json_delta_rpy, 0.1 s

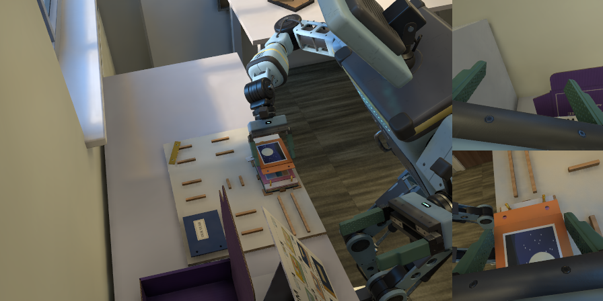R 377 -158 855, 0 73 -69, 100 -1 0, 98. L 430 464 1247, 99 7 -8, 3 -90 -44, 110. Base. Camera 693 872 1855, -12 -74 -66, -97 23 -8

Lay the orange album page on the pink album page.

{"right": {"position": {"x": -0.3, "y": 3.1, "z": -0.9}, "grip": 0.80}}
